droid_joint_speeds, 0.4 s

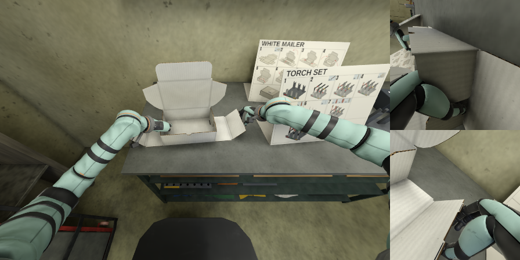R joints 59 66 -58 103 66 -55 72, 574 -224 24, 5 19 -98, 99 10 7, 34, tips 13 16 105, 18 63 105, 4 63 105. L joints 34 37 -24 111 67 -77 -34, 540 141 18, 64 13 -76, -9 99 9, 0, tips 11 -33 105, 17 -44 105, 3 -44 106. Torso joints 229. Base. Head 0 43. Camera 149 -1 487, 63 0 -78, 0 -100 0

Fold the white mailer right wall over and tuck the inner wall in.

[-0.18, -0.05, 0.10, 0.06, -0.18, 0.19, 0.25, 0.58, 0.000, 0.000, 0.000, 0.000, 0.000, 0.000, 0.000, 0.000, 0.000, 0.00, 0.00, 0.00, 0.00, 0.00, 0.00, 0.00, 1.00, 0.000, 0.000, 0.000, 0.000, 0.000, 0.000, 0.000, 0.000, 0.000, 0.000, 0.000, 0.000, 0.000, 0.00, 0.00]
